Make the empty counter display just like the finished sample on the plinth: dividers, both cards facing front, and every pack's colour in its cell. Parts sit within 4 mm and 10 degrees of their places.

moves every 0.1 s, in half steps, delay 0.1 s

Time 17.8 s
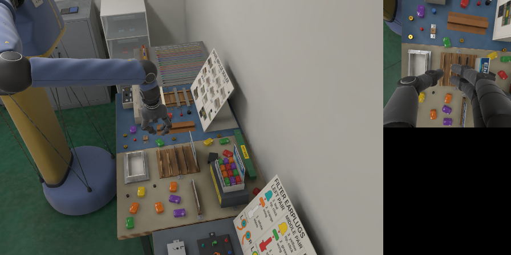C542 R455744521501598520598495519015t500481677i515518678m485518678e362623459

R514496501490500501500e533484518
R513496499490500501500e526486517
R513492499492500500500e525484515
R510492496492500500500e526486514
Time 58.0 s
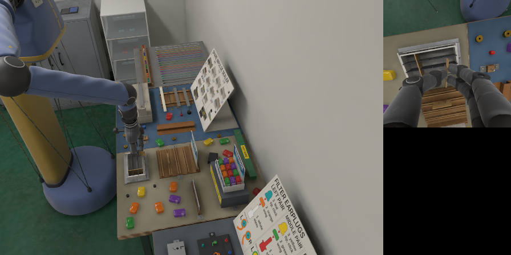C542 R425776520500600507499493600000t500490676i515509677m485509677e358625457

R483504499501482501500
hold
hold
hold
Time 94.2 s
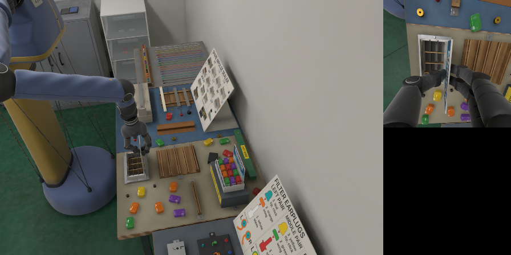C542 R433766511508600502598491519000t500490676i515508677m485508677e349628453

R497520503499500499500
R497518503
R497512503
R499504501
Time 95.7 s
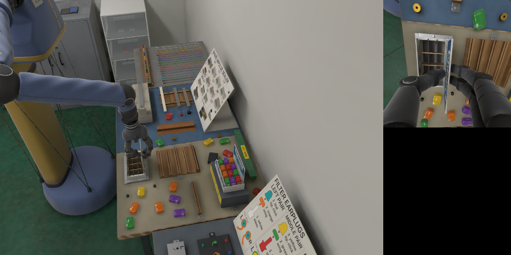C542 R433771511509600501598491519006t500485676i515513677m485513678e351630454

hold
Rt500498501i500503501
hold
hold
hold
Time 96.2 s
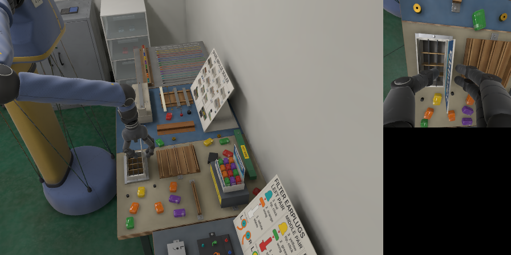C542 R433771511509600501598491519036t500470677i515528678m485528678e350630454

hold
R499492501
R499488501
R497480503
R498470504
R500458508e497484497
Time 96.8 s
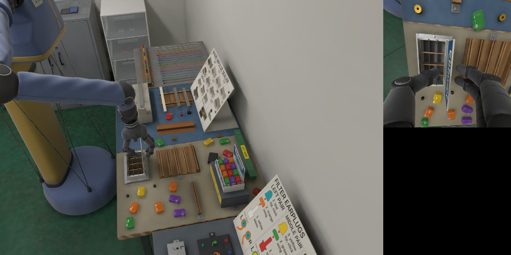C542 R433769511509600501598491519036t500470677i515528678m485528678e350630454

R501452516503500500500e492482494
R507450534510500499500e489488494
R512454554517500498500e494492497
R518464579521500497500e508496503
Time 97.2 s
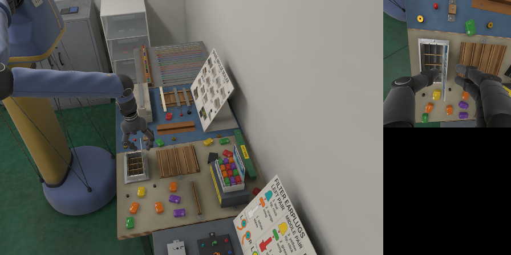C542 R434760515510599505598490518036t500470677i515528678m485528678e348626453

R523478596526500495500
R526496606529500496500
R528510610530500497500
R528522610530500497500e533532518
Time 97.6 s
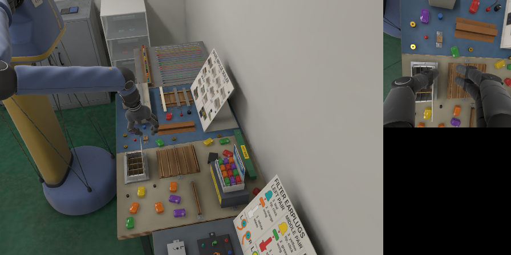C542 R440755535512597522597484516036t500470677i515528678m485528678e351627454

R529528609529500496500e536534521
R529532609527500494500e534540523
R529536609529500496500e536548527
R528540605529502496500e535552530
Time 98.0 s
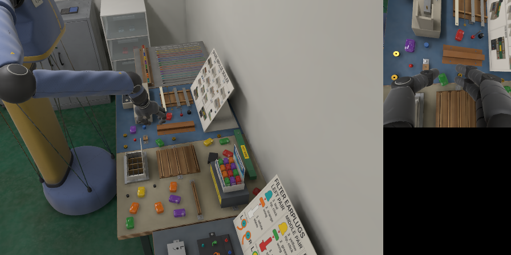C542 R446761559514590542597479512036t500470677i515528678m485528678e361635460

R527544603530502494500
R527548600530500494500
R525548596527500494500
R522542583523502495500e529558538
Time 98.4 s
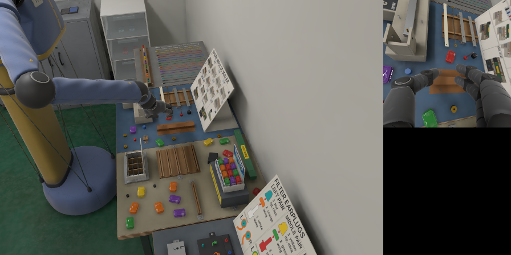C542 R453771582515579560597475507036t500470677i515528678m485528678e369647468

R515534567519502497500
R509520543
R505512523506500497500
R501504510503500497500
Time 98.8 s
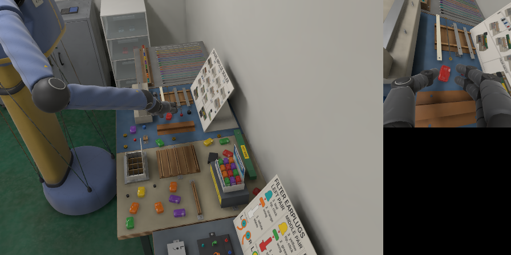C542 R457778597517570569596473504036t500470677i515528678m485528678e375657475

hold
hold
hold
R499510501
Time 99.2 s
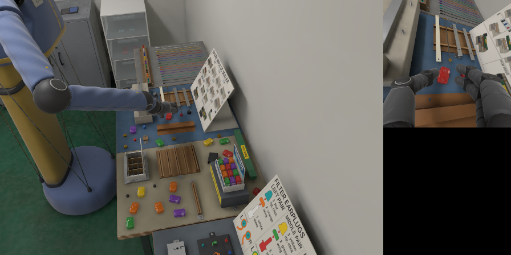C542 R458779598517569570596472503036t500470677i515528678m485528678e375658475

R499522499500498500500
R499530499
R497534500500498500500
R499528501
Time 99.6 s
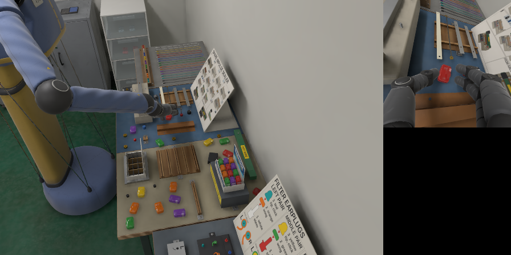C542 R458783598517569570596473504036t500470677i515528678m485528678e376661477

R500514503
R499506501
Rt500499500
hold
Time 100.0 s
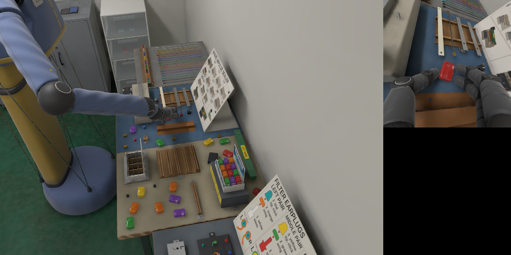C542 R458787598516569571596473505035t500471677i515528678m485528678e376663478

hold
Rt500504500i500495500m500495500
hold
Rt500505500i500494500
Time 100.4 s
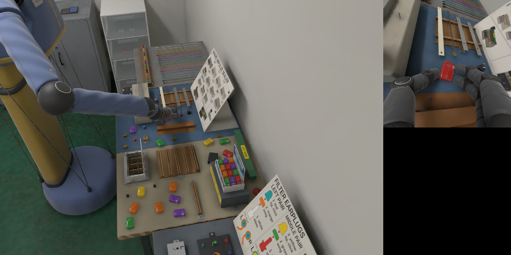C542 R458788598516569571596473505031t500473676i515526678m485526678e376663478

Rt500501500i500499500m500499500
Rt500505499i500496499m500496499
Rt500511496i500492497m500491497
R497498503t500514495i500489496m500488496
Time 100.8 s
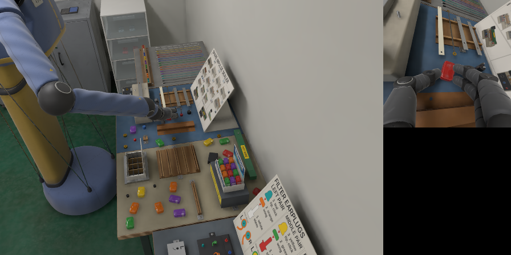C542 R458788598516569570596473505024t500476676i515522678m485524678e376663478

R497492503t500509497i500494498m500490497
R494482500t500503500i500501501m500493499
R489466497t500501500i500504502m500495499e496478487
R479446492499498499500t500501500i500504502m500494499
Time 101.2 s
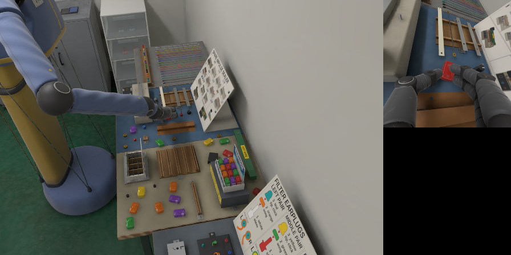C542 R457786597516569570596473505019t500478676i515515676m485524678e376663477

R468424486497494494500t500501500i500503501m500495499
R459412478494484487500
R455408468490474477500i500502500m500496499
R454414461484462468500e464430457
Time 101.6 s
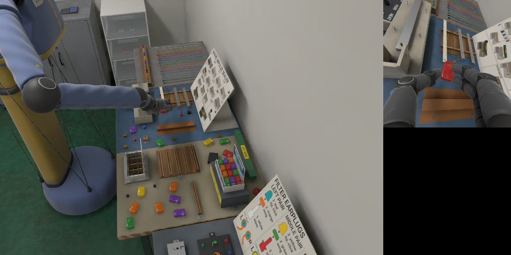C542 R450769593516571569593465513022t500476677i515519677m485524678e370653469

R454422453479450459500t500503499i500499500m500496499e464426460
R457430444475440455500m500495499
R459440434472438455500t500504499
R459450426469436458500
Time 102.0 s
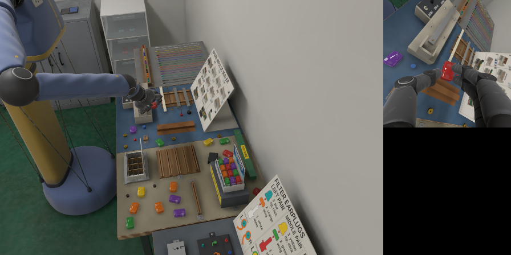C542 R440753581515577562565445552022t500477677i515518677m485524678e360637460

R460458418466436460500
R464468411465438464500t500503499m500496499e460452477
R466480404462440470500t500502499i500501500
R471490397460442474500t500501500m500497499
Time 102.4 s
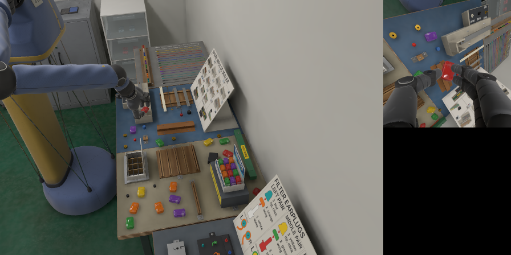C542 R432746562514586548516450585021t500477676i515518677m485524679e349626453

R471500394461446478500i500502501
R474512391461452478500m500496499
R477520391463458477500e454486485
R478528393464464476500m500497499e441494483
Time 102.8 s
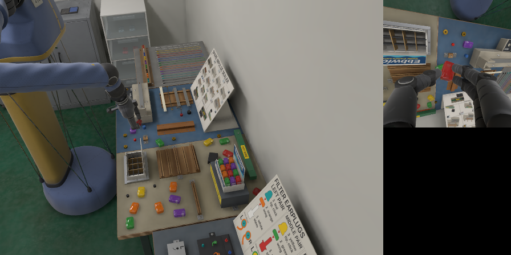C542 R426747537516595528473477594023t500476677i515520678m485524678e339622449

R482532394466470472500e424502480
R482540400469478466500
R486544407474484459500m500498499
R488544422478488458500
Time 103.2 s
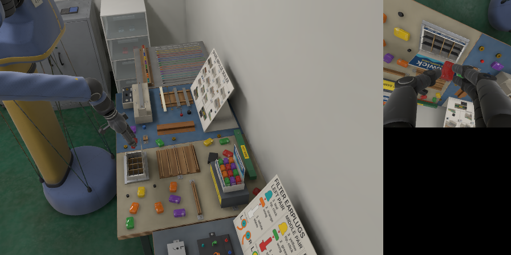C542 R423756514534593511453507588023t500476677i515520678m485524678e323621445

R491542437482492460500t500501500
R497540449485494463500
R498538459487496465500
R497534470490498471500t500502499m500498500
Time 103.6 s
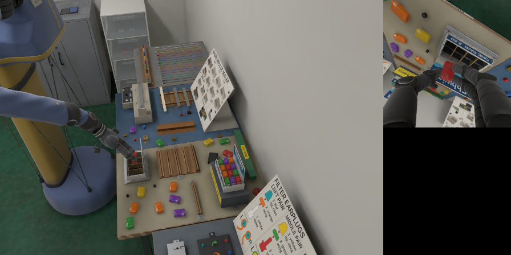C542 R423765501557582502453531583024t500476677i515520678m485524678e309623443

R499524482494498481500
R499512493496500490500
R499504499
R499500501500500497500
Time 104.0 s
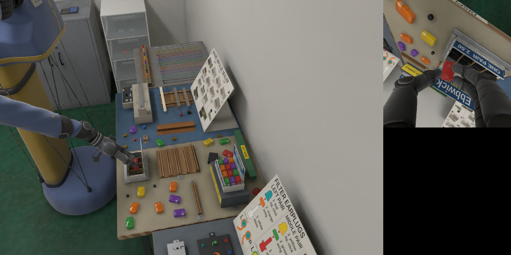C542 R423769498566575500456539581023t500476677i515520678m485524679e309625443

Rm500497499
hold
hold
hold
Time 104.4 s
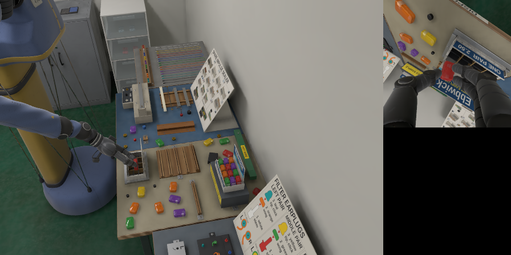C542 R424770497567575500456539581023t500476677i515520678m485524678e309625443

R503504503500500494500
R508510503501500489500m500497499
R511512503502500490500
R513512502
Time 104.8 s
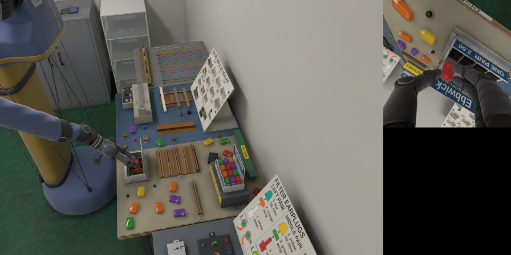C542 R425771498569572500458540581023t500476677i515520678m485524678e312627444

R510512502499500499500t500502499
R506508503
R505504506i500499499m500497499
R507504507t500503499m500496499e508514503
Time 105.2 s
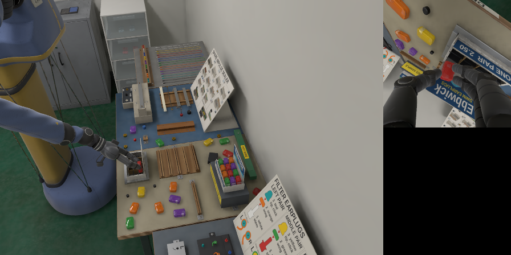C542 R427775498571571500458541581023t500476676i515520678m485524678e315629444

R504504507
R497504506503500500500
R497500500511500501500
R496504493521500500500
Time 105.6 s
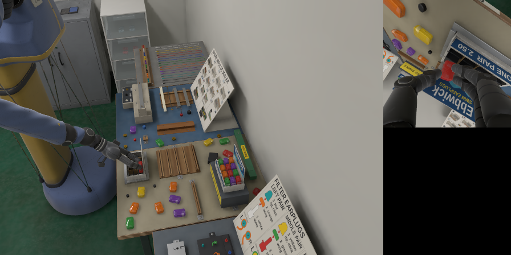C542 R428776499571571502458539582022t500476676i515519677m485524678e316631445

R496506487528500501500
R496506484527500503500
R496502490517498501500
hold
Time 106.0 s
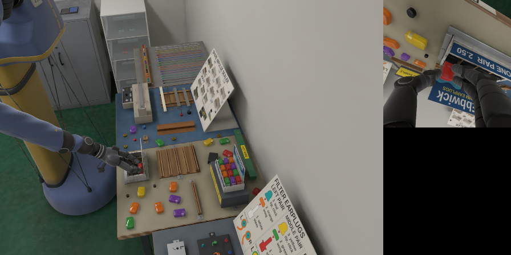C542 R428778496570570515458523588022t500476676i515519677m485524678e314629444

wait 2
Rm500497499
Rt500501500m500499500
Rt500499500i500501500m500501500
Rt500498500i500503500m500502500
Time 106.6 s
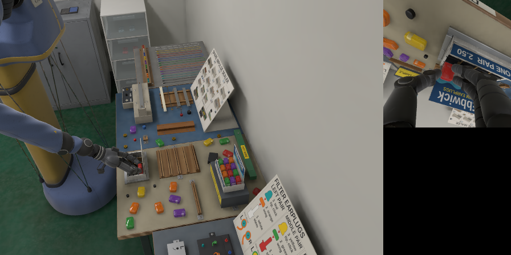C542 R428778496570570516458522588023t500476676i515519677m485524678e313629444

Rt500496500i500504500m500503500
Rt500495500i500505500m500504500
Ri500506501
Ri500505501
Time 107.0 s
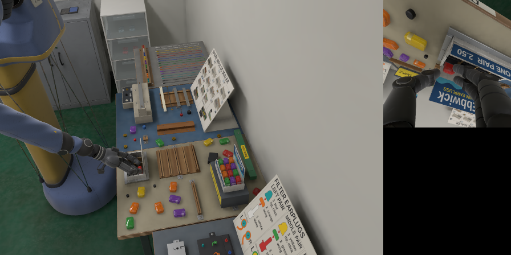C542 R428778496570570516458522588030t500472677i515523677m485527678e313629444

Ri500504501
R497494503
R496490501
R491478502500502500500
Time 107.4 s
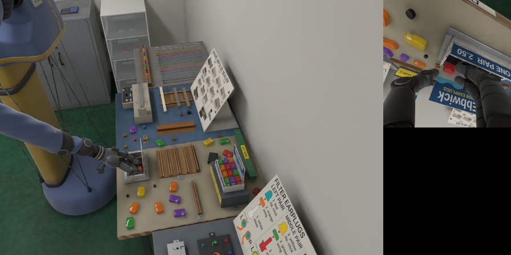C542 R428778496570570516458522588035t500470677i515527678m485529678e313629444

R488464505503502500500
R494442511507506502500
R505422517511508503500
R526414528517510506500
